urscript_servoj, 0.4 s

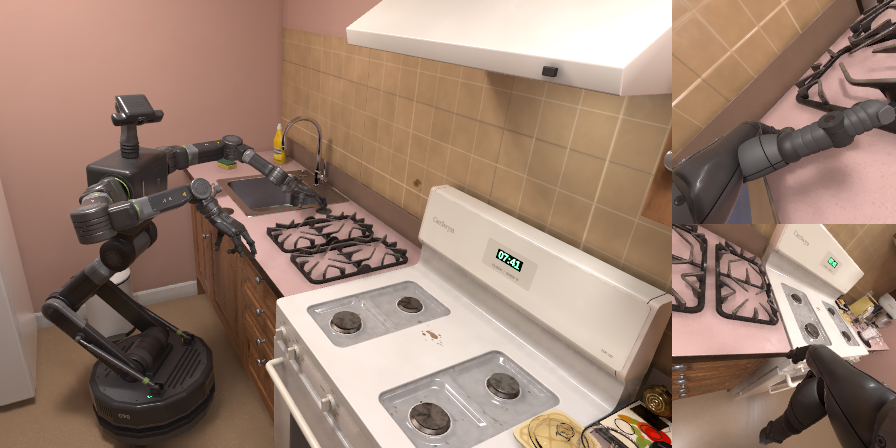R joints 117 63 -100 117 71 -74 61, 490 -270 1021, 0 1 -100, 100 -8 0, 96, tips 15 -10 123, 22 113 121, 4 115 124, -10 42 111, -28 92 108. L joints 97 55 -104 91 39 -54 75, 641 353 912, 25 9 -96, -92 -27 -27, 89, tips 122 -2 32, 22 -106 124, 4 -105 124, -13 -95 122, -28 -89 109. Torso joints 253. Base. Camera 943 -1579 1756, -9 90 -42, 99 12 5
servoj([2.0386, 1.1031, -1.7530, 2.0389, 1.2447, -1.2995, 1.0696]) # right
rq_move(0) # right
set_thumb([0.015, -0.010, 0.123]) # right
set_index([0.022, 0.113, 0.121]) # right
set_middle([0.004, 0.115, 0.124]) # right
set_ring([-0.010, 0.042, 0.111]) # right
set_little([-0.028, 0.092, 0.108]) # right
servoj([1.6862, 0.9531, -1.8082, 1.5808, 0.6870, -0.9338, 1.3058]) # left
rq_move(20) # left
set_thumb([0.122, -0.002, 0.032]) # left
set_index([0.022, -0.106, 0.124]) # left
set_middle([0.004, -0.105, 0.124]) # left
set_ring([-0.013, -0.095, 0.122]) # left
set_little([-0.028, -0.089, 0.109]) # left
set_torso([0.253])
set_base([0.000, 0.000, 0.0000])

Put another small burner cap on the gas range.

servoj([2.0377, 1.1017, -1.7532, 2.0367, 1.2445, -1.2989, 1.0691]) # right
rq_move(1) # right
set_thumb([0.015, -0.011, 0.123]) # right
set_ring([-0.010, 0.043, 0.111]) # right
set_little([-0.028, 0.093, 0.108]) # right
servoj([1.6889, 0.9961, -1.7880, 1.7533, 0.6846, -1.0461, 1.3657]) # left
rq_move(39) # left
set_thumb([0.122, -0.002, 0.033]) # left
set_index([0.022, -0.110, 0.122]) # left
set_middle([0.004, -0.090, 0.126]) # left
set_little([-0.027, -0.089, 0.109]) # left
